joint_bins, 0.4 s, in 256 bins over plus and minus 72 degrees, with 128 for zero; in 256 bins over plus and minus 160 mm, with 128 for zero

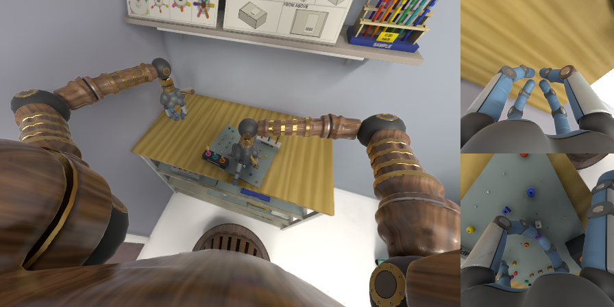R joints 23 78 -109 111 71 -77 12, 530 26 865, 0 0 -100, 19 98 0, 8, tips 0 -14 163, 135 0 167, 0 14 162, -136 0 166. L joints 61 84 -98 89 84 -82 101, 715 444 961, 0 0 -100, -32 -95 0, 19, tips 0 20 179, 20 0 179, 0 -19 179, -19 0 179. Torso joints 382. Base. Camera 107 16 1612, 53 10 -84, 19 -98 0

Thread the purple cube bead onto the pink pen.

122 134 143 130 141 116 163 5 128 128 128 127 128 129 128 128 128 129 128 128 128 128 128 128 128 128 128 25 128 128 128 128 128 128 128 128 128 128 128 128 128 128 128 128
